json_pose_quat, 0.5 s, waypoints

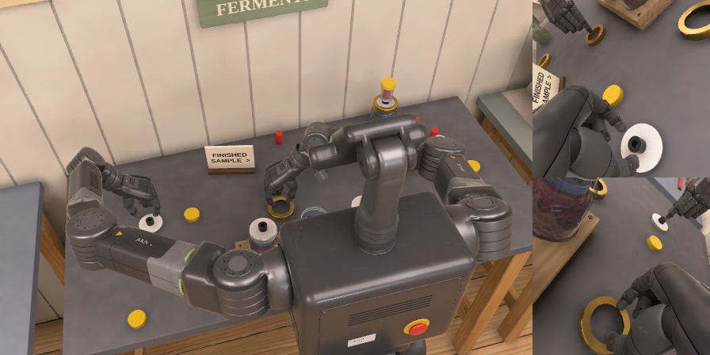R 435 59 42, 0 0 -100, 0 100 0, 16, tips 15 25 125, 15 69 126, 7 44 74, -10 40 66, -21 39 59. L 483 423 50, 1 -1 -100, 13 99 0, 18, tips 15 -23 125, 16 -70 126, 6 -43 74, -10 -40 66, -21 -39 60. Base. Camera -426 250 1134, 65 -12 -75, -23 -97 -5
{"right": {"position": [0.435, 0.059, 0.042], "rotation": [0.001, 0.000, -1.000, 0.000], "gripper": 0.016, "thumb": [0.015, 0.025, 0.125], "index": [0.015, 0.069, 0.126], "middle": [0.007, 0.044, 0.074], "ring": [-0.010, 0.040, 0.066], "little": [-0.021, 0.039, 0.059]}, "left": {"position": [0.483, 0.423, 0.050], "rotation": [0.003, 0.063, 0.998, -0.002], "gripper": 0.018, "thumb": [0.015, -0.023, 0.125], "index": [0.016, -0.070, 0.126], "middle": [0.006, -0.043, 0.074], "ring": [-0.010, -0.040, 0.066], "little": [-0.021, -0.039, 0.060]}, "base": [0.000, 0.000, 0.000]}

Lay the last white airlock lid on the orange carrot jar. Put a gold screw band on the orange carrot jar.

{"right": {"gripper": 0.045, "thumb": [0.015, 0.003, 0.127], "index": [0.016, 0.092, 0.127], "middle": [0.005, 0.057, 0.108], "little": [-0.021, 0.040, 0.059]}, "left": {"rotation": [0.002, 0.063, 0.998, 0.001], "thumb": [0.016, -0.024, 0.124], "index": [0.015, -0.070, 0.126], "middle": [0.006, -0.043, 0.075]}}
